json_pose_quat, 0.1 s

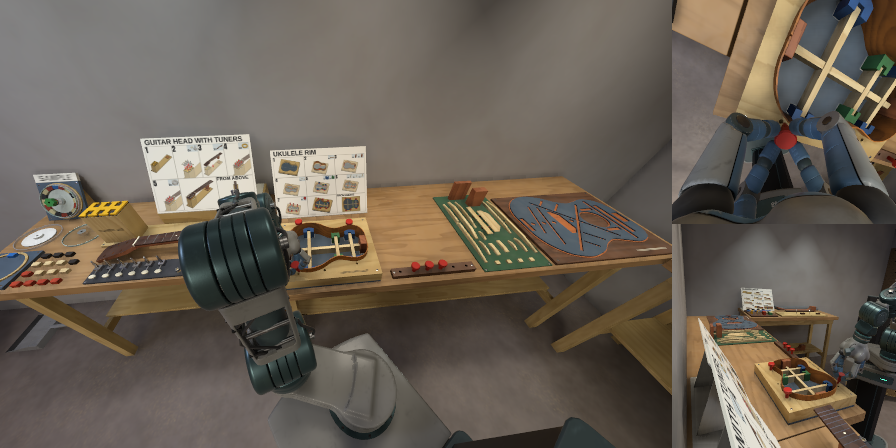R 434 -44 107, -2 -23 -97, -77 -62 16, 24, tips 0 -20 156, 23 0 157, 0 23 157, -20 0 156. Base. Head -37 43. Camera 6 113 693, 58 -44 -68, -61 -80 0
{"arm": {"position": [0.434, -0.044, 0.107], "rotation": [0.109, 0.899, -0.423, 0.040], "gripper": 0.024, "thumb": [0.000, -0.020, 0.156], "index": [0.023, 0.000, 0.157], "middle": [0.000, 0.023, 0.157], "ring": [-0.020, 0.000, 0.156]}, "base": [0.000, 0.000, 0.000], "head": [-0.650, 0.752]}

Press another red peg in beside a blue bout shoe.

{"arm": {"position": [0.434, -0.044, 0.101], "gripper": 0.009, "thumb": [0.000, -0.009, 0.151], "index": [0.004, 0.002, 0.147], "middle": [0.001, 0.003, 0.147], "ring": [-0.002, 0.002, 0.146]}}
